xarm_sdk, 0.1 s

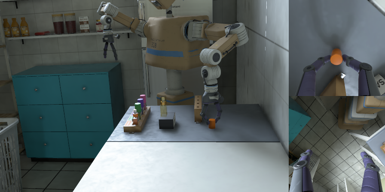R 308 -268 271, 0 0 -100, 0 100 0, 126, tips 0 -74 146, 0 74 147. L 267 577 34, 0 0 -100, 98 -18 0, 25, tips 0 20 145, 0 -21 146. Base. Camera 1321 1584 581, -54 -80 -27, -81 58 -7
right.set_servo_cartesian([308.1, -267.7, 271.2, 179.9, -0.2, 179.9])
right.set_gripper_position(850)
right.move_thumb(0.0, -74.4, 146.1)
right.move_index(0.0, 73.7, 146.7)
left.set_servo_cartesian([267.4, 577.2, 34.1, 179.8, 0.0, 79.8])
left.set_gripper_position(168)
left.move_thumb(0.0, 20.2, 145.4)
left.move_index(0.0, -21.2, 145.9)
base.move(0.0, 0.0, 0.0)

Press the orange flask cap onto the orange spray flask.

right.set_servo_cartesian([308.1, -267.8, 271.2, 179.8, -0.1, 179.9])
right.move_index(0.0, 73.6, 146.8)
left.set_servo_cartesian([267.9, 576.6, 40.8, 179.8, 0.0, 79.8])
left.set_gripper_position(68)
left.move_thumb(0.0, 6.6, 140.2)
left.move_index(0.0, -0.2, 137.7)
base.move(0.0, 0.1, 0.0)
